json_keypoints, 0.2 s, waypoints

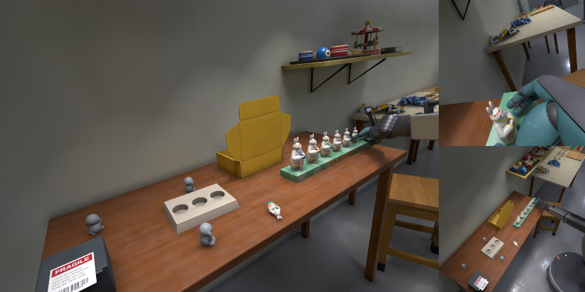R 648 -579 52, 78 -32 -54, -43 -90 -9, 53, tips 15 11 122, 23 80 123, 7 78 123, -8 29 72, -18 31 63. Base. Camera 527 562 415, 60 -73 -33, -79 -61 -10
{"arm": {"points": [554.7, -540.5, 116.9, 664.1, -546.1, 55.8, 632.8, -611.4, 49.0], "thumb": [14.8, 11.5, 122.0], "index": [23.2, 80.3, 122.8], "middle": [6.8, 78.2, 123.1], "ring": [-8.5, 29.3, 72.1], "little": [-17.7, 30.9, 62.8]}, "base": [0.0, 0.0, 0.000]}

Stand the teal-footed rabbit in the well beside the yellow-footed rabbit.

{"arm": {"points": [554.8, -540.5, 116.8, 663.6, -547.1, 55.6, 633.3, -610.5, 49.1], "thumb": [14.8, 14.5, 122.0], "index": [23.4, 79.8, 122.9], "middle": [6.8, 79.0, 123.1], "ring": [-8.5, 30.3, 75.1], "little": [-17.7, 31.9, 66.8]}, "base": [-0.1, -0.1, 0.000]}
